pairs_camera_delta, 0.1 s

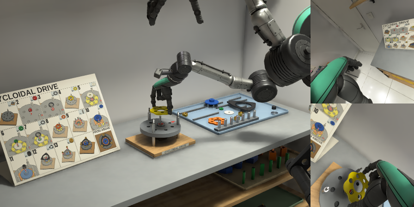R 23 15 1823, -1 94 34, -62 -27 74, 55, tips 15 -2 124, 15 93 126, 7 44 67, -10 41 60, -21 40 54. L 52 -208 1198, 0 94 33, 100 -1 2, 96, tips 15 12 123, 21 -106 124, 4 -106 125, -13 -107 122, -28 -104 102. Base. Camera 1572, 0 -94 -34

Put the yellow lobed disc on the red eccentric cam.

R: position x=-2 y=+9 z=-1 rotation rx=-0.1 ry=-0.1 rz=+0.1 grip=-14 thumb thumb_x=+0 thumb_y=+7 thumb_z=+1 index index_x=+0 index_y=-7 index_z=+1 middle middle_x=+0 middle_y=+0 middle_z=+1 ring ring_x=+0 ring_y=+0 ring_z=+0 little little_x=+0 little_y=+0 little_z=+0 | L: position x=+0 y=+0 z=+0 | base forward=+0 left=+0 turn_left=+0.0
